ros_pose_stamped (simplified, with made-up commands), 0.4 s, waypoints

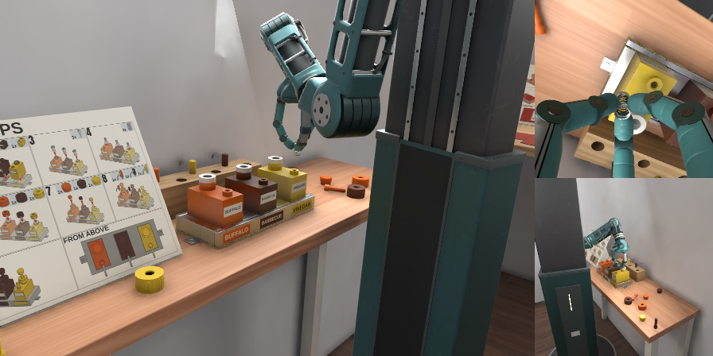R -37 -315 147, -1 0 -100, 98 20 -1, 10, tips 0 -15 152, 11 6 152, -11 6 152. Base. Camera 625 513 397, -55 -78 -30, -82 57 4
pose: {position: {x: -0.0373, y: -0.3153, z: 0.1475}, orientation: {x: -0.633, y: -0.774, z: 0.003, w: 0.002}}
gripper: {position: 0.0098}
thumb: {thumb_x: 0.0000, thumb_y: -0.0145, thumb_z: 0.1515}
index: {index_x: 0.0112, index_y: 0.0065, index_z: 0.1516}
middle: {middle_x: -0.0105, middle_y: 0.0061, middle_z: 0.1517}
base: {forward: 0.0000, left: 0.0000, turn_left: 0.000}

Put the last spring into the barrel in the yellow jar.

pose: {position: {x: -0.0003, y: -0.3401, z: 0.1521}, orientation: {x: -0.598, y: -0.802, z: 0.002, w: 0.002}}
gripper: {position: 0.0000}
thumb: {thumb_x: 0.0000, thumb_y: -0.0085, thumb_z: 0.1485}
index: {index_x: 0.0042, index_y: 0.0015, index_z: 0.1476}
middle: {middle_x: -0.0035, middle_y: 0.0000, middle_z: 0.1477}
base: {forward: -0.0002, left: 0.0000, turn_left: 0.000}
